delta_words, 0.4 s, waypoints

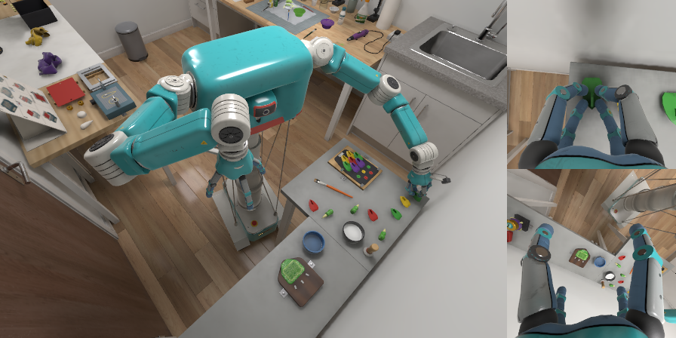R -38 527 309, 0 100 0, 89 0 46, 126, tips 0 -73 123, 72 0 123, 0 72 123, -72 0 123. L 710 930 498, 30 91 -30, -2 -31 -95, 19, tips 0 16 123, 16 0 123, 0 -17 123, -16 0 123. Base. Camera 965, 1 83 55, 100 -1 0

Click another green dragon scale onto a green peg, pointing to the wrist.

R right 0 L left 1 close 9t500496500i495500500m500505500r505500500 B500500500
